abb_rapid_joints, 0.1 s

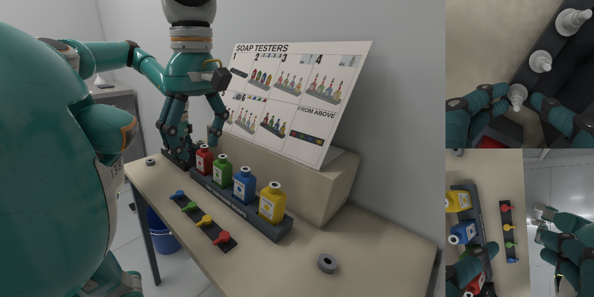R joints 121 67 -86 132 -63 79 69, 295 -121 275, -1 0 -100, -96 -29 1, 49, tips 0 -33 145, 12 32 147, -12 32 146. L joints 78 78 -88 128 -101 67 118, 338 257 53, 0 -1 -100, 66 75 0, 24, tips 0 21 145, 12 -20 147, -12 -20 147. Torso joints 481. Base. Camera 210 -440 427, 34 83 -44, 92 -38 0
T_ROB_R: MoveAbsJ [121.4,66.8,-86.3,131.7,-63.0,78.6,69.5], vmax, fine, tool0;
T_ROB_R: g_MoveTo 48.7;
T_ROB_R: Set_thumb [0.0,-33.5,145.5];
T_ROB_R: Set_index [11.5,32.5,146.7];
T_ROB_R: Set_middle [-11.5,32.2,146.4];
T_ROB_L: MoveAbsJ [78.3,77.8,-88.2,128.1,-101.4,67.5,117.8], vmax, fine, tool0;
T_ROB_L: g_MoveTo 24.5;
T_ROB_L: Set_thumb [0.0,21.5,145.5];
T_ROB_L: Set_index [11.5,-20.1,147.0];
T_ROB_L: Set_middle [-11.5,-20.1,146.9];
Set_torso [480.8];
Set_base [0.0,0.0,0.0];

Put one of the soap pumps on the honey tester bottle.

T_ROB_R: g_MoveTo 48.8;
T_ROB_R: Set_thumb [0.0,-33.0,145.5];
T_ROB_R: Set_index [11.5,32.0,146.7];
T_ROB_R: Set_middle [-11.5,32.5,146.4];
T_ROB_L: MoveAbsJ [78.3,77.9,-88.2,128.1,-101.5,67.4,117.8], vmax, fine, tool0;
T_ROB_L: g_MoveTo 19.5;
T_ROB_L: Set_thumb [0.0,18.0,145.5];
T_ROB_L: Set_index [11.5,-15.6,147.0];
T_ROB_L: Set_middle [-11.5,-16.1,146.9];
